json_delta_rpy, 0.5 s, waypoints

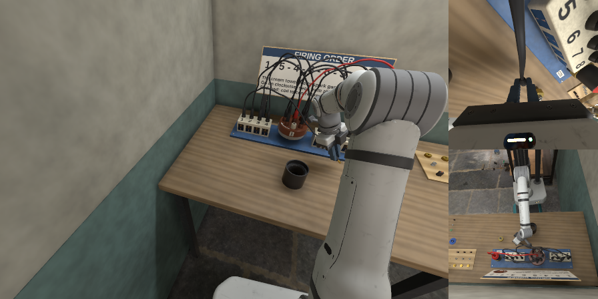R 617 -138 66, -8 -44 -90, 71 -66 26, 13. Base. Camera 4 167 599, 72 15 -68, 21 -98 0

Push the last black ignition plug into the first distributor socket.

{"arm": {"position": {"x": 39.9, "y": 76.0, "z": 54.2}, "rotation": {"roll": 20.0, "pitch": -21.1, "yaw": -21.5}, "grip": 0.00}, "base": {"forward": -0.1, "left": 0.0, "turn_left": 0.0}}
